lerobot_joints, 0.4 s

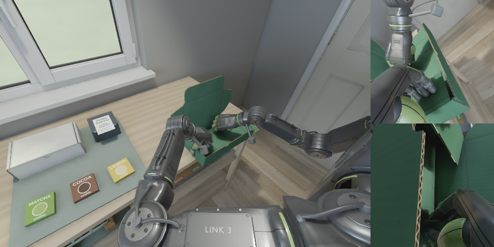R joints 20 14 -33 103 11 -65 -28, 523 -80 798, 45 -27 -85, 56 82 3, 0, tips 15 44 120, 19 56 124, 5 55 123, -12 54 120, -27 59 109. L joints 63 48 -72 100 96 -60 -47, 446 126 863, 7 -1 -100, -2 100 -1, 56, tips 15 -11 125, 21 -81 125, 4 -83 125, -12 -83 122, -27 -85 109. Torso joints 404. Base. Camera 133 454 1425, 58 -45 -68, -60 -80 2
{"right_j1.pos": 20.2, "right_j2.pos": 13.8, "right_j3.pos": -32.9, "right_j4.pos": 103.0, "right_j5.pos": 10.7, "right_j6.pos": -64.6, "right_j7.pos": -27.8, "right_grip.pos": 0, "right_thumb_x.pos": 15.0, "right_thumb_y.pos": 44.4, "right_thumb_z.pos": 119.9, "right_index_x.pos": 18.9, "right_index_y.pos": 55.7, "right_index_z.pos": 123.8, "right_middle_x.pos": 5.0, "right_middle_y.pos": 55.0, "right_middle_z.pos": 122.7, "right_ring_x.pos": -11.9, "right_ring_y.pos": 53.8, "right_ring_z.pos": 120.1, "right_little_x.pos": -27.1, "right_little_y.pos": 59.3, "right_little_z.pos": 108.8, "left_j1.pos": 62.6, "left_j2.pos": 48.2, "left_j3.pos": -72.4, "left_j4.pos": 100.4, "left_j5.pos": 95.9, "left_j6.pos": -59.6, "left_j7.pos": -47.5, "left_grip.pos": 58, "left_thumb_x.pos": 14.8, "left_thumb_y.pos": -11.1, "left_thumb_z.pos": 124.6, "left_index_x.pos": 21.0, "left_index_y.pos": -80.9, "left_index_z.pos": 125.5, "left_middle_x.pos": 4.1, "left_middle_y.pos": -83.2, "left_middle_z.pos": 125.4, "left_ring_x.pos": -12.1, "left_ring_y.pos": -83.2, "left_ring_z.pos": 121.5, "left_little_x.pos": -27.2, "left_little_y.pos": -85.3, "left_little_z.pos": 109.2, "t1.pos": 404.1, "forward.pos": 0.0, "left.pos": 0.0, "turn_left.pos": 0.0}

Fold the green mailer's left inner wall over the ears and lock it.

{"right_j1.pos": 19.6, "right_j2.pos": 13.8, "right_j3.pos": -33.5, "right_j4.pos": 100.7, "right_j5.pos": 11.4, "right_j6.pos": -64.3, "right_j7.pos": -28.0, "right_grip.pos": 0, "right_thumb_x.pos": 20.9, "right_thumb_y.pos": 72.7, "right_thumb_z.pos": 102.8, "right_index_x.pos": 19.7, "right_index_y.pos": 34.9, "right_index_z.pos": 113.7, "right_middle_x.pos": 5.0, "right_middle_y.pos": 47.4, "right_middle_z.pos": 119.1, "right_ring_x.pos": -11.5, "right_ring_y.pos": 50.9, "right_ring_z.pos": 118.9, "right_little_x.pos": -27.1, "right_little_y.pos": 59.3, "right_little_z.pos": 108.8, "left_j1.pos": 63.7, "left_j2.pos": 46.2, "left_j3.pos": -74.2, "left_j4.pos": 100.1, "left_j5.pos": 92.3, "left_j6.pos": -60.6, "left_j7.pos": -44.4, "left_grip.pos": 50, "left_thumb_x.pos": 15.8, "left_thumb_y.pos": -18.1, "left_thumb_z.pos": 124.6, "left_index_x.pos": 20.9, "left_index_y.pos": -77.0, "left_index_z.pos": 125.6, "left_middle_x.pos": 4.1, "left_middle_y.pos": -81.2, "left_middle_z.pos": 125.4, "left_ring_x.pos": -12.1, "left_ring_y.pos": -81.2, "left_ring_z.pos": 121.5, "left_little_x.pos": -27.2, "left_little_y.pos": -83.3, "left_little_z.pos": 109.2, "t1.pos": 403.5, "forward.pos": 0.0, "left.pos": 0.0, "turn_left.pos": 0.0}
